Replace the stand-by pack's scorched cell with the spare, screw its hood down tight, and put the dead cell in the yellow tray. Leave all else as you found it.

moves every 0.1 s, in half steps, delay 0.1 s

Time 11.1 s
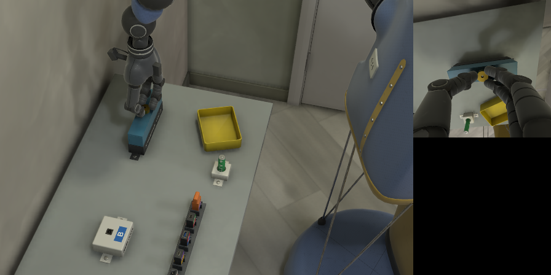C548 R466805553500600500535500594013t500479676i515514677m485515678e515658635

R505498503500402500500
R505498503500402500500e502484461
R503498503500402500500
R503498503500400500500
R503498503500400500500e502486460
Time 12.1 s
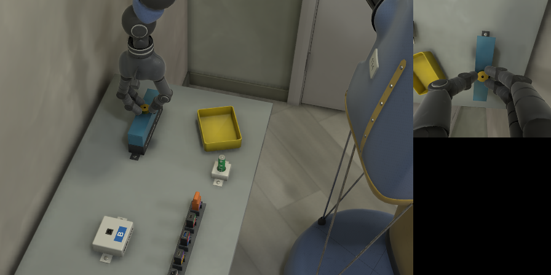C548 R466805553500600500401500516013t500480676i515514677m485515678e522646622

Rm500484493
hold
hold
hold
R503496501t500509497i500494498m500492497e485514499
R501494502t500499500i500500501m500499500e481520506
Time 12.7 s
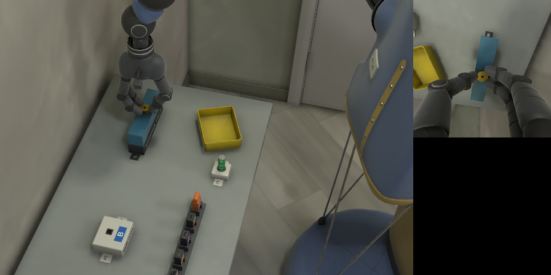C548 R466805552500600500401500512012t500480676i515514677m485515678e522646622

R501494502t500498500i500501500m500501500e480522511
R503494501498508501500t500498500i500502500m500503500e476528518
R503496501500542500500t500498499i500504499m500504499e453568557
R503500501500580500500t500493500i500510500m500510500e430616590
R502504506500600500500t500495500i500510500e429630586
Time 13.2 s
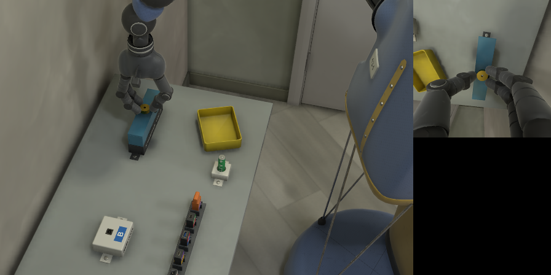C548 R466803552500600500403500524019t500476676i515517678m485518678e518653631

R502502506500602500500i500508500m500507500
R504500501502600499500t500499500i500504500
R506498498502598499500
R504500501500598500500
R501500504500598500500
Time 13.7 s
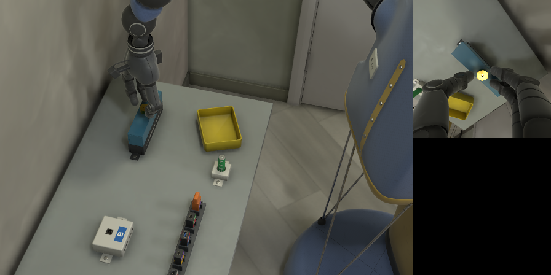C548 R466804552500600500460500591034t500471676i515527678m485528678e509672646

R499500504500598500500e481530500
R501500502500598500500
R502498499500598500500e482526497
R503500501500600500500
R503500501500598500500e484522497
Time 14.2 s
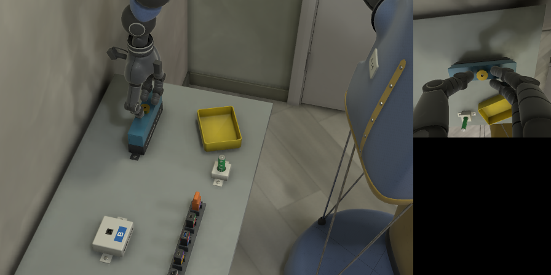C548 R466803553500600500547500588034t500471676i515527678m485528678e506679649

R503500503500596500500e491510490
R501500504500592500500
R503500501500592500500e485520494
R501500502500596500500
R503500501500598500500
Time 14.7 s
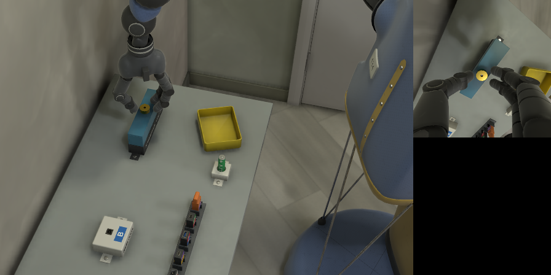C548 R466804553500600500598500520034t500471676i515527678m485528678e505682651

R503500503500600500500e484528497
R503498501500598500500
R503498501500598500500e485524494
R503500501500600500500
R501500502500600500500e486524496
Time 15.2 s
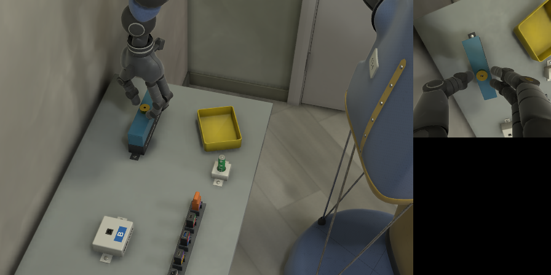C548 R466803552500600500576500435034t500471676i515527678m485528678e503687653

R501500504500598500500
R503498501500598500500e486526496
R503500501500598500500
R503500501500600500500e488522495
R503500501500598500500
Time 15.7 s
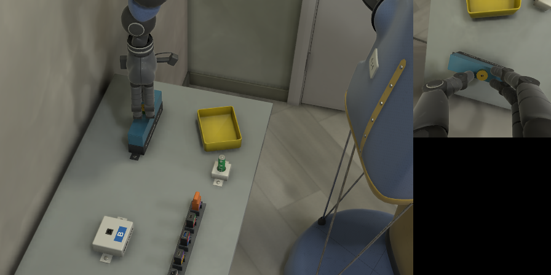C548 R466803552500600500504500400034t500471676i515527678m485528678e501693654

R503498501500598500500e488522495
R503500503500594500500
R503502503500590500500e493504492
R503500501500590500500e499484485
R502496499498590501500e498492488
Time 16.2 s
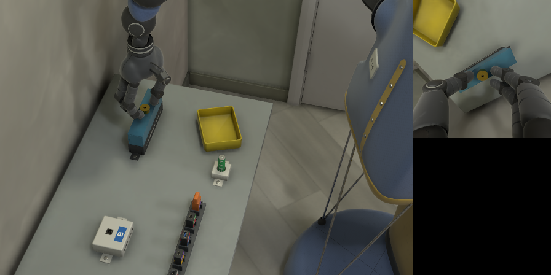C548 R466804553500600500425500434034t500471676i515527678m485528678e500695655

R503500501500570500500
R501500504500536500500
hold
hold
hold
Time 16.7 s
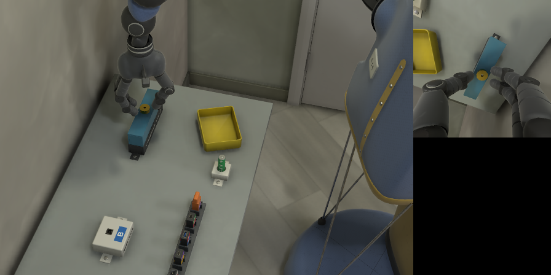C548 R466804553500600500401500487034t500471676i515527678m485528678e501694655

hold
R503504501t500504500i500496500m500496500e494498487
R503508501t500505500m500495500e495494485
R503506501i500496500m500495500e496496487
Rt500505500i500496500m500495500
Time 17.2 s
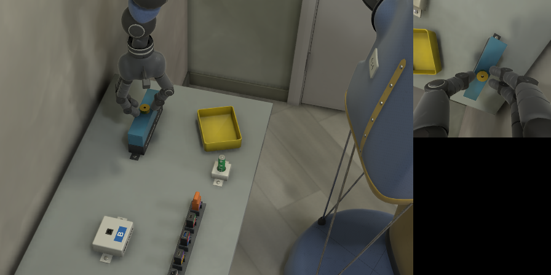C548 R466805552500600500401500486027t500475676i515524678m485524678e501693654

Rt500505500i500496500m500495500
Rt500505500i500496500m500495500
Rt500499500i500496500m500495500
Ri500496500m500495500
Ri500496500m500499499
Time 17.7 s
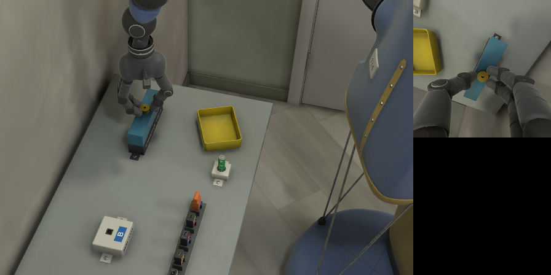C548 R466805552500600500401500486018t500478677i515519678m485518678e501692654

R503500501500494500500i500495500m500500499e494498487
R503500501500462500500i500499500e499484484
R503498501500428500500t500504499i500498499m500496499e501480483
R503498501498412501500t500508497i500495497m500493498e501484483
R503498501498404501500t500511496i500493497m500491497
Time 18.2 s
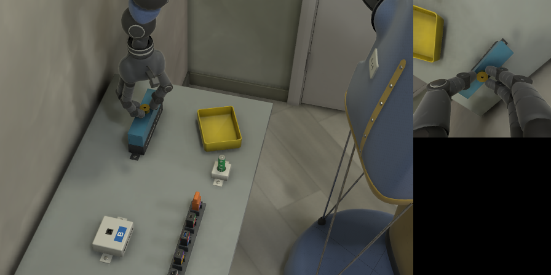C548 R466805552500600500412500453017t500477677i515516678m485517678e503688653

R501498502500402500500m500492498e498486482
R501498502500400500500t500509497
R503498501500402500500e498484480
R503498501500406500500i500496499
R503498501500408500500
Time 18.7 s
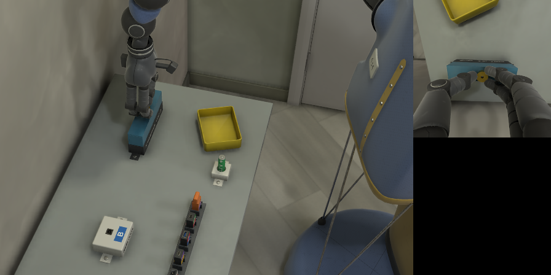C548 R466805553501600500482500402014t500478676i515514677m485516678e504683651

R501498502498406501500
R503498501498404501500
R503498501500402500500
R502498499500402500500
R502498499498400501500e500486479
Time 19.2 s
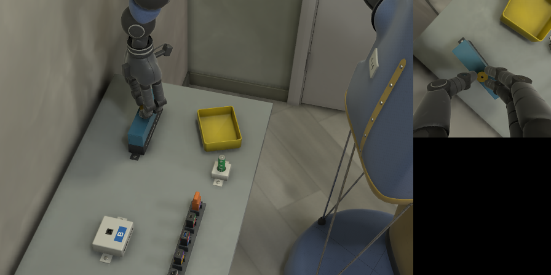C548 R466805553501600500565500424014t500478676i515514677m485515678e506679649

R503498501498402501500
R502498499501402502500
R502498499501402502500e500484473
R504498499500402500500
R504498501500400500500e501484477
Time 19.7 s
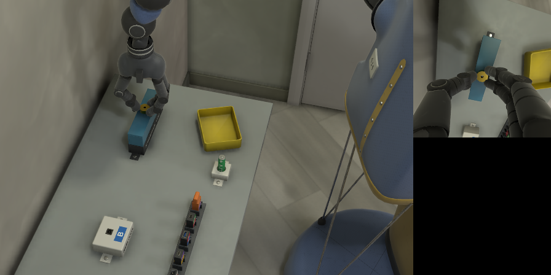C548 R466805553500600501600500504014t500478676i515514678m485515678e508674646

R504498501498400501500e501482472
R504498501498400501500
R504498501500402500500
R504498501500402500500e499484471
R504498499500400500500
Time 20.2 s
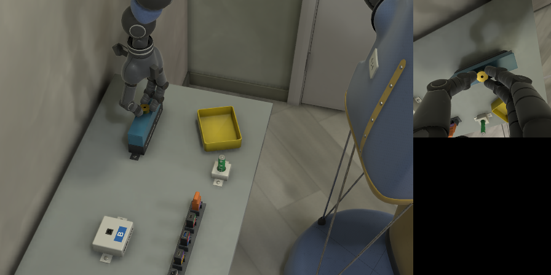C548 R466805553500600501565500576014t500478676i515514678m485515678e511667642

R504498501500400500500e501482472
R504498501500400500500
R505498503500400500500m500492496e503484472
R505498503498400501500
R503498501498402501500e503482470
